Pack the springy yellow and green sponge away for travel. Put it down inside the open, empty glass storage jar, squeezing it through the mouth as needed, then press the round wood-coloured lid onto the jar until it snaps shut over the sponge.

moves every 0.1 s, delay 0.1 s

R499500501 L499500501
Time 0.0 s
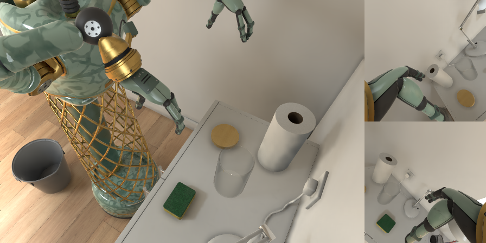C554 R487609332500600500586500450081t513490603i518589604m503590605e413578331 L525607397500600500414500550080t513510603i518411604m503411605e499588459

R499507500
R501518498501500499500
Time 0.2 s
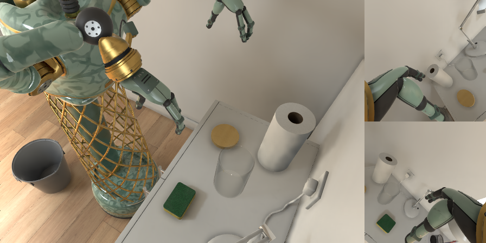C554 R487610332500600500586500450081t513490603i518589604m503590605e413578331 L525607397500600500414500550080t513510603i518411604m503411605e499588459

R503530495502500499500
R504541493502500498500
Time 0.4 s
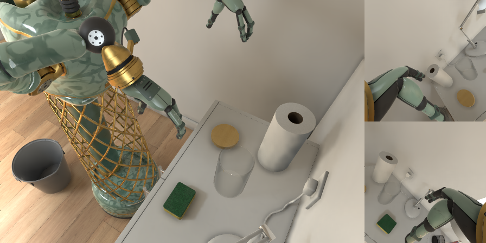C554 R488615331501600501586500450081t513490603i518589604m503590605e413580329 L525607397500600500414500550080t513510603i518411604m503411605e499588459

R504547492503500498500
R504549492503500498500
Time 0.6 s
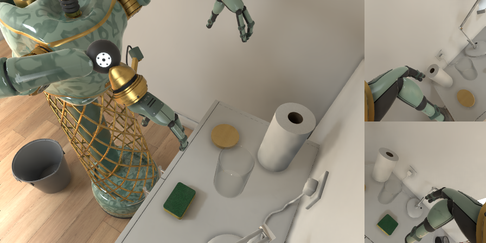C554 R489625330502600503586500450081t513490603i518589604m503590605e413583327 L525607397500600500414500550080t513510603i518411604m503411605e499588459

R505549493503500498500 L498500501
R505549494503500498500
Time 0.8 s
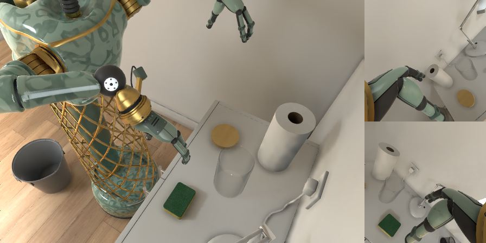C554 R490635328503600505586500450081t513490603i518589604m503590605e414586324 L525607397500600500414500550080t513510603i518411604m503411605e499588459

R504549494503500498500
R503550495502500498500
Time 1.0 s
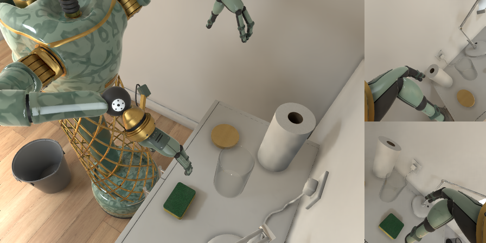C554 R492646326504600508586500450081t513490603i518589604m503590605e415590321 L525607397500600500414500550080t513510603i518411604m503411605e499588459

R503550495502500498500
R502550496502500499500
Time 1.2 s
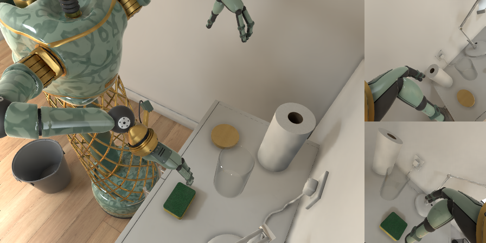C554 R493658325506599509586500450081t513490603i518589604m503590605e417595320 L525607397500600500414500550080t513510603i518411604m503411605e499588459

R502550496502500499500
R502550497502500498500
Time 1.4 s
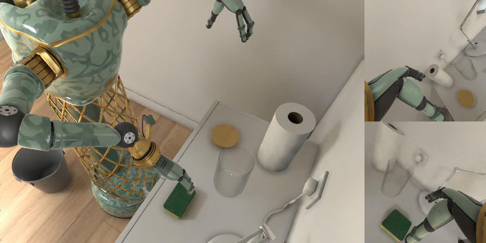C554 R494669324506599511586501450081t513490603i518589604m503590605e420600318 L525607397500600500414500550080t513510603i518411604m503411605e499588459

R501549498502500498500e513535496
R500547499e512536498
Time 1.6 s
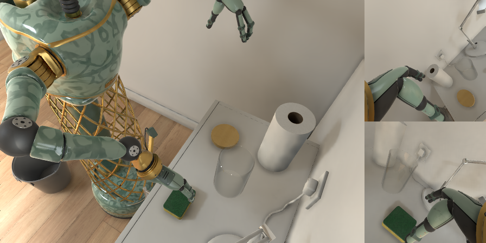C554 R494680323507599513586500450081t513490603i518589604m503590605e423606317 L525607397500600500414500550080t513510603i518411604m503411605e499588459

R499539499501500499500
R499529500501500499500
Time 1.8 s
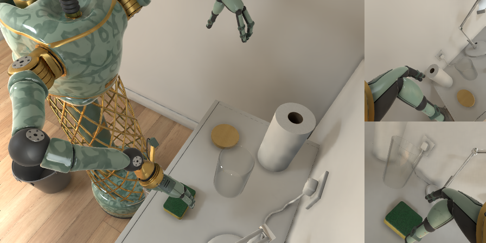C554 R495690323508599514587500450081t513490603i518589604m503590605e425614316 L525607397500600500414500550080t513510603i518411604m503411605e499588459

R499517500
R499506501
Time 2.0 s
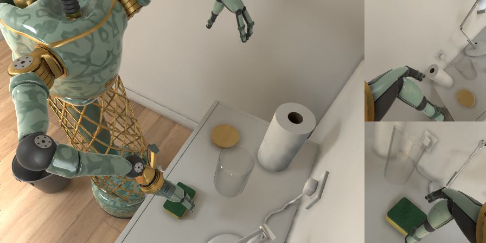C554 R495696322508599515587500450081t513490603i518589604m503590605e427620317 L525607397500600500414500550080t513510603i518411604m503411605e499588459

hold
hold
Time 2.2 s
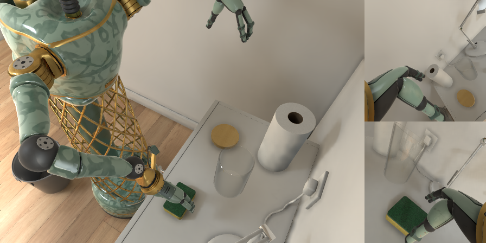C554 R495696322508599515587500450081t513490603i518589604m503590605e427620317 L525607397500600500414500550080t513510603i518411604m503411605e499588459

hold
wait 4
R498507502t500501500
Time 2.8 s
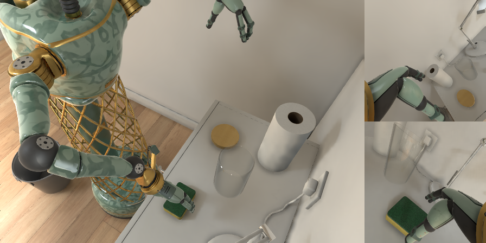C554 R495696322508599515587500450081t513490603i518589604m503590605e427620317 L525607397500600500414500550080t513510603i518411604m503411605e499588459

R498516502t500507502i500495501m500497500
R499521501t500502501i500498501
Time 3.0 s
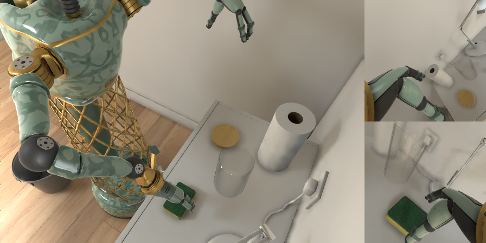C554 R495697323508599515586500450081t513490603i518589604m503590605e427621317 L525607397500600500414500550080t513510603i518411604m503411605e499588459

R499521501m500498500
R499519501
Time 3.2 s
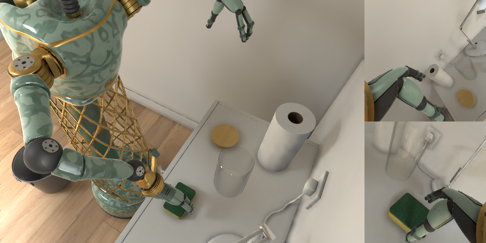C554 R495702323508599515587500450081t513493604i518586605m503588605e428624317 L525607397500600500414500550080t513510603i518411604m503411605e499588459

R499515501
R498508501
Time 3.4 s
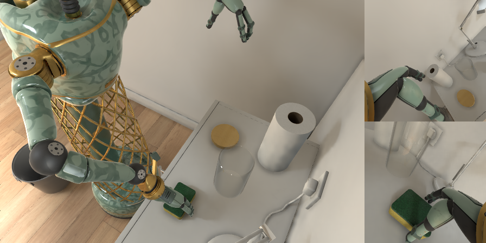C554 R495706323508599515587500450081t513492604i518587605m503587605e429627318 L525607397500600500414500550080t513510603i518411604m503411605e499588459

hold
R498500501
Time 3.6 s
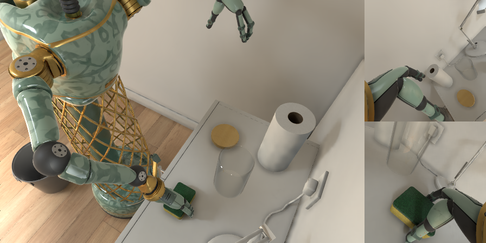C554 R495708323508599515587500450081t513492604i518587605m503587605e429629319 L525607397500600500414500550080t513510603i518411604m503411605e499588459

hold
R499500501t500506500i500496500m500496500
Rt500514500i500488500m500488500
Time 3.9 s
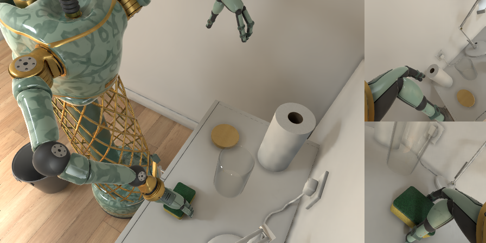C554 R495708323508599515587500450081t513492604i518587605m503587605e429629318 L525607397500600500414500550080t513510603i518411604m503411605e499588459

Rt500513500i500488500m500488500
Rt500512500i500489500m500488500
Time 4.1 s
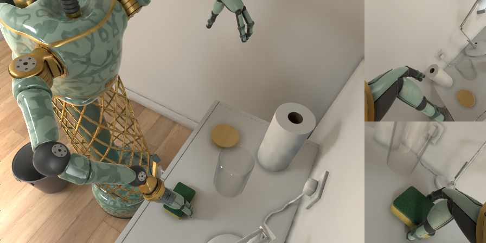C554 R495708323508599515586500450072t513498605i518582606m503583605e429629319 L525607397500600500414500550080t513510603i518411604m503411605e499588459

Rt500506500i500495500m500490500
Rt500507500i500495500m500495500
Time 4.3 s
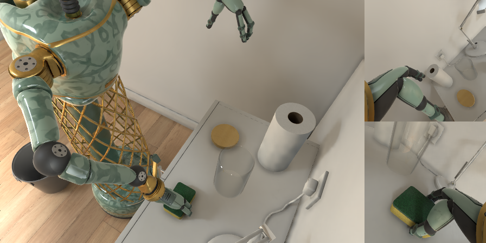C554 R495708323508599515587500450059t513504604i518575605m503576605e429629319 L525607397500600500414500550080t513510603i518411604m503411605e499588459

Ri500495500m500495500
Rt500501500i500495500m500495500
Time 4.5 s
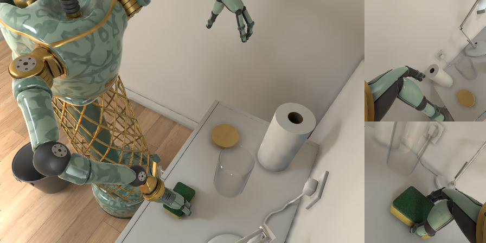C554 R495708323508599515587500450055t513505604i518573605m503572606e429629319 L525607397500600500414500550080t513510603i518411604m503411605e499588459

Rt500503500i500498500m500499499
Rt500509500i500495500m500498499
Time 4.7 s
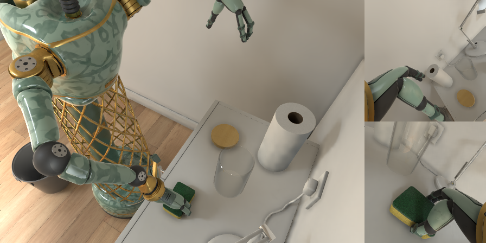C554 R495708323508599515586500450053t513505604i518571605m503571606e429629319 L525607397500600500414500550080t513510603i518411604m503411605e499588459

Rt501515499i500492500m500496499
Rt501517499i500491500
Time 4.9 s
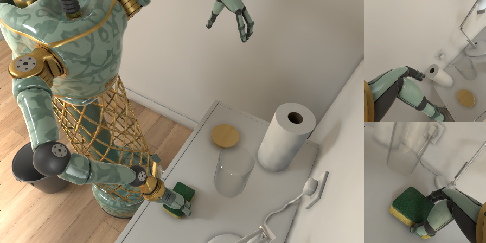C554 R495708323508599515586500450052t513507604i518571605m503572605e429629319 L525607397500600500414500550080t513510603i518411604m503411605e499588459

Ri500491499m500494499
Rt500514498i500491499m500493499
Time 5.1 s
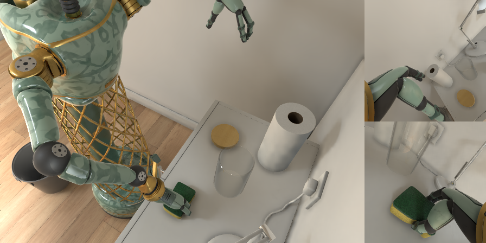C554 R495708323508599515586500450043t513513604i518568605m504570605e429629319 L525607397500600500414500550080t513510603i518411604m503411605e499588459

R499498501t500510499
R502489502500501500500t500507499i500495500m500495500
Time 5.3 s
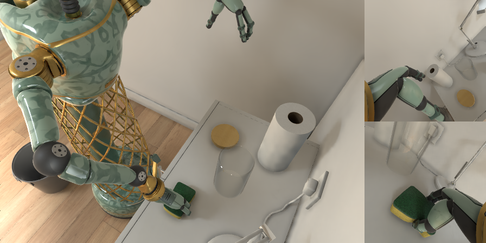C554 R495708323508599515586500450039t513515604i518566605m504568605e429629319 L525607397500600500414500550080t513510603i518411604m503411605e499588459

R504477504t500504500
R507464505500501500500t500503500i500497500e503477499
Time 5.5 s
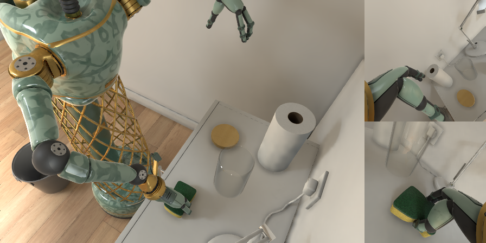C554 R496705323508599515586500449039t513515604i518566605m504567605e430628318 L525607397500600500414500550080t513510603i518411604m503411605e499588459

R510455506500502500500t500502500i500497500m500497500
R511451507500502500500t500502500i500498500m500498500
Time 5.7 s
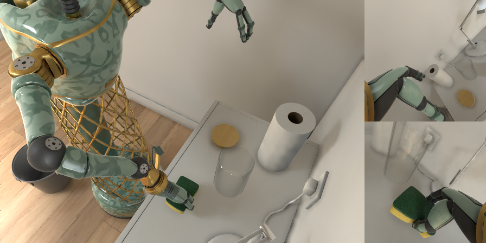C554 R498696324509599515586500448041t513513604i518566605m504567605e430622318 L525607397500600500414500550080t513510603i518411604m503411605e499588459

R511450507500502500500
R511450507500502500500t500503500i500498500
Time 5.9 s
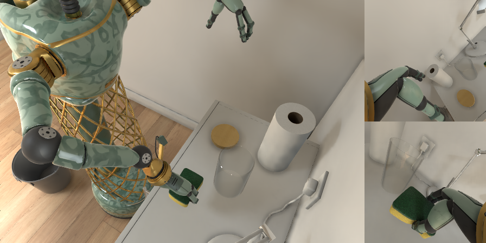C554 R500686325509599515585500447043t512511605i518567606m504567606e430615318 L525607397500600500414500550080t513510603i518411604m503411605e499588459

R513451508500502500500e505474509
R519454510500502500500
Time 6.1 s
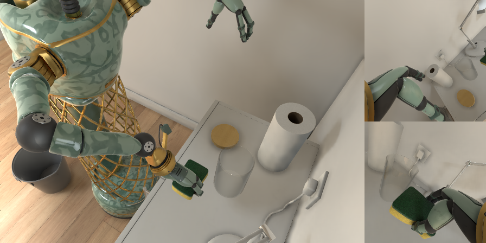C554 R503674326509599514584500445044t512510605i518567606m504567606e431607320 L525607397500600500414500550080t513510603i518411604m503411605e499588459

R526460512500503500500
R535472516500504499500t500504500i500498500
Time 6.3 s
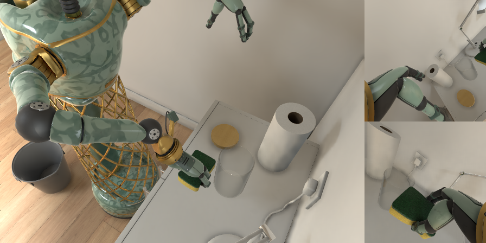C554 R508665328509599514583500444045t512510605i518567606m504567606e432602322 L525607397500600500414500550080t513510603i518411604m503411605e499588459

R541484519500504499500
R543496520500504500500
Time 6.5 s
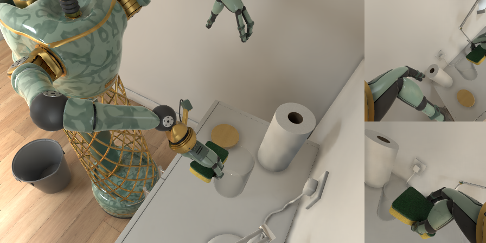C554 R517659332510599514581500441046t512509605i518568606m504567606e438600327 L525607397500600500414500550080t513510603i518411604m503411605e499588459

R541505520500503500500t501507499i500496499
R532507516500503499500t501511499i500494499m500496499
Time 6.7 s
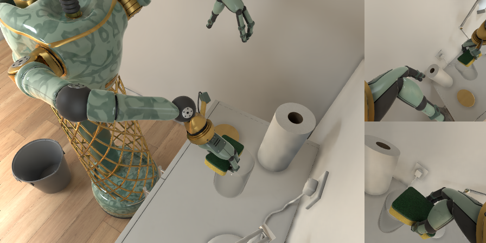C554 R527659336509599514579501439046t512509605i518568606m504567606e446602334 L525607397500600500414500550080t513510603i518411604m503411605e499588459

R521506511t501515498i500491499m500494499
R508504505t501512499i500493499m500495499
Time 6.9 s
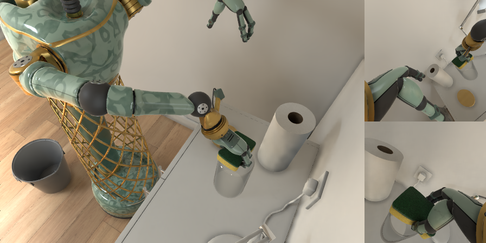C554 R534661340510599513578501438043t513511604i518567605m504567605e453607341 L526607397500600500414500550080t513510603i518411604m503411605e499588459

Rt500508499i500495499m500497499
R496500499t500505500i500497500
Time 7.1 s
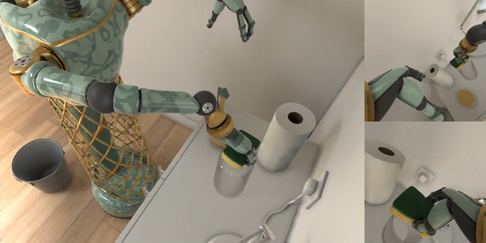C554 R536661341510599513578500438039t513514604i518565605m504566605e456610345 L525607397500600500414500550080t513510603i518411604m503411605e499588459

Rt500503500i500498500m500498500
Rt500503500i500499500m500498500
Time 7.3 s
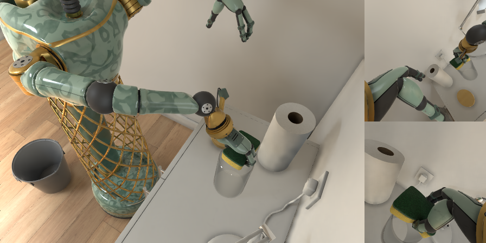C554 R535661340511599513578500438040t513513604i518566605m504566605e456610345 L525607397500600500414500550080t513510603i518411604m503411605e499588459

Rt500503500
hold
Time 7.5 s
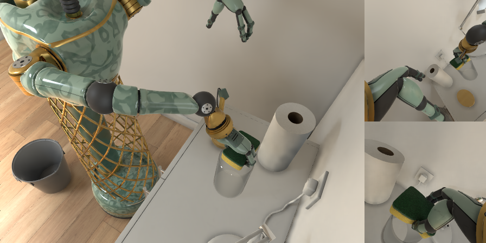C554 R535661340511599513578500438043t513512605i518567605m504567606e456610345 L525607397500600500414500550080t513510603i518411604m503411605e499588459

R495500500t500503500m500498500
R494500500i500498500
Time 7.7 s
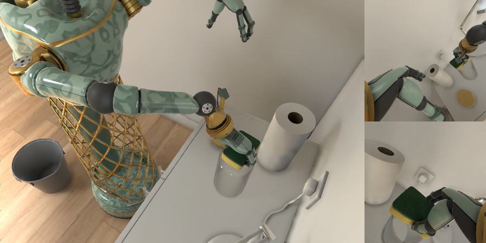C554 R536661341510599513578500438044t512511605i518567605m504567606e456610345 L525607397500600500414500550080t513510603i518411604m503411605e499588459

R494500500
hold
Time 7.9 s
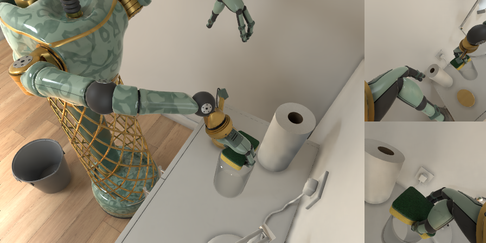C554 R535661340511599513578500438045t512510605i518568605m504567606e456609344 L525607397500600500414500550080t513510603i518411604m503411605e499588459

Rt501506500i500497500m500497499
Rt501507499i500496499
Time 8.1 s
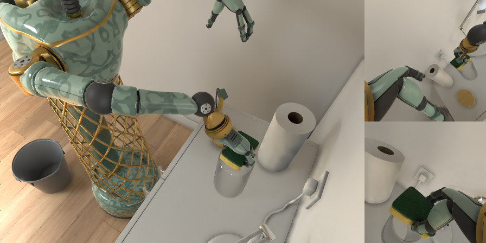C554 R535661340511599513578500438046t512509605i518568605m504567606e455609344 L525607397500600500414500550080t513510603i518411604m503411605e499588459

R497503500t501508499m500496499
R498510500i500495499
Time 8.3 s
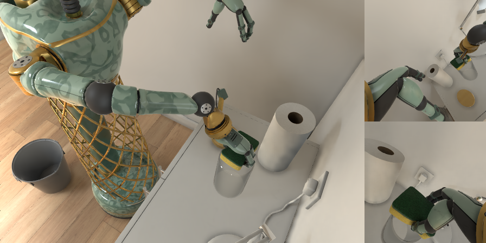C554 R535662340511599513578500438045t513510605i518567605m504567606e455609344 L525607397500600500414500550080t513510603i518411604m503411605e499588459

R498515499i500496500
R498515499t500505500m500497500
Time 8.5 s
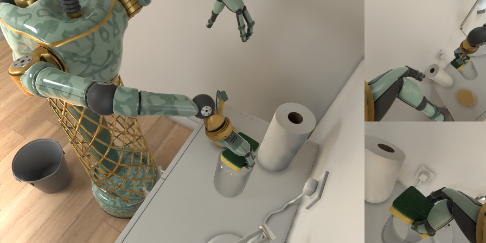C554 R535664340510599513578500438043t513511604i518567605m504567605e456611344 L525607397500600500414500550080t513510603i518411604m503411605e499588459

R497512500i500497500
R496506500t500504500i500498500m500498500
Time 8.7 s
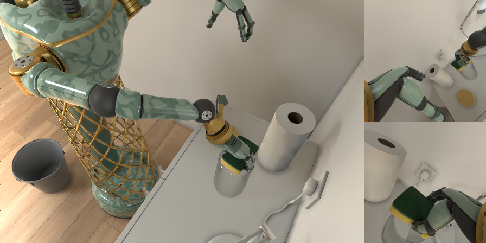C554 R536668340510599513578500438044t513511604i518567605m504567606e456613345 L525607397500600500414500550080t513510603i518411604m503411605e499588459

Rt500504500
hold
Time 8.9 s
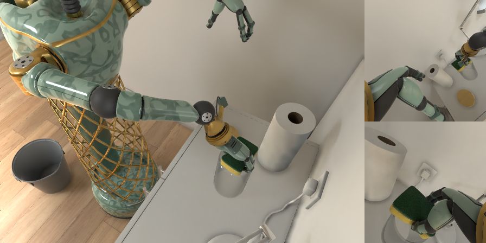C554 R536669340511599513578500438045t513510605i518567605m504567606e457614345 L525607397500600500414500550080t513510603i518411604m503411605e499588459

hold
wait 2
Rt500501501i500501501m500501500
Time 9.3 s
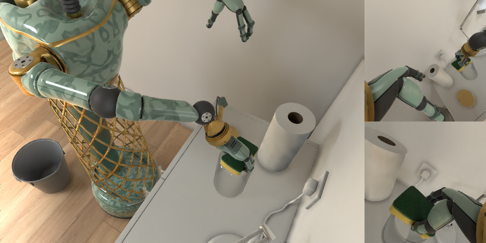C554 R536668340511599513578500438045t513510605i518568605m504567606e457614345 L525607397500600500414500550080t513510603i518411604m503411605e499588459

Rt500492501i500509501m500510500
Rt500486500i500515500m500516499
